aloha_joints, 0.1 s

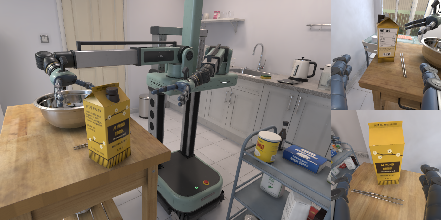R joints 87 89 268 66 -105 -8, 297 -780 184, 86 32 -39, 35 -94 0, 126, tips 0 -75 146, 12 74 147, -12 74 147. L joints -55 82 88 76 -24 10, 381 -478 165, 19 -96 -23, -98 -19 0, 126, tips 0 75 145, 12 -74 147, -12 -74 147. Torso joints 684. Camera 985 -902 386, -77 53 -36, 56 83 5
[-0.966, 1.429, 0.088, 1.319, -0.414, 0.173, 1.00, 0.000, 0.075, 0.145, 0.012, -0.074, 0.147, -0.012, -0.074, 0.147, 1.518, 1.550, 0.268, 1.152, -1.841, -0.141, 1.00, 0.000, -0.075, 0.146, 0.012, 0.074, 0.147, -0.012, 0.074, 0.147, 0.684]

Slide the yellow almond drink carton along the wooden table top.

[-0.987, 1.429, 0.096, 1.316, -0.394, 0.181, 1.00, 0.000, 0.075, 0.145, 0.012, -0.074, 0.147, -0.012, -0.074, 0.147, 1.518, 1.551, 0.267, 1.150, -1.840, -0.141, 1.00, 0.000, -0.075, 0.146, 0.012, 0.074, 0.147, -0.012, 0.074, 0.147, 0.684]
